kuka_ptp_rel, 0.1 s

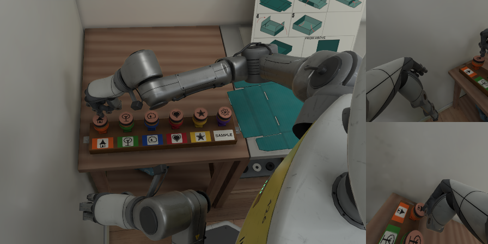R joints 25 42 -44 117 26 -64 36, 600 -156 891, 6 7 -100, 89 44 9, 0, tips 22 48 87, 19 51 134, 6 47 80, -11 43 71. L joints 2 7 -56 134 -34 -105 80, 410 46 926, 19 -29 -94, -86 -51 -2, 104, tips 9 10 133, 25 -112 135, 6 -113 135, -11 -113 131. Torso joints 791. Base. Camera 202 209 1718, 19 -48 -86, -88 -47 7

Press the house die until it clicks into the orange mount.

R: PTP_REL {A1 -0.58, A2 -0.56, A3 -0.18, A4 -0.99, A5 -1.03, A6 1.39, A7 -0.27}
